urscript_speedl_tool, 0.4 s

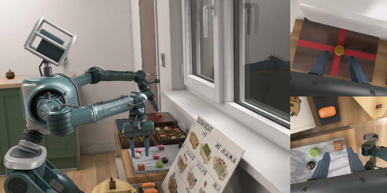R -42 468 1378, 0 100 0, -99 0 -16, 42. L 41 454 2134, 42 91 6, 14 0 -99, 46. Base. Camera 544, -1 18 98, 100 5 0

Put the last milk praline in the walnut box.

speedl(in_tool([0.006, 0.001, 0.020, 0.00, 0.00, 0.00]), a=5) # right
rq_move(159) # right
speedl(in_tool([0.000, 0.000, 0.000, 0.00, 0.00, 0.00]), a=5) # left
rq_move(148) # left
set_base([0.000, 0.000, 0.000])
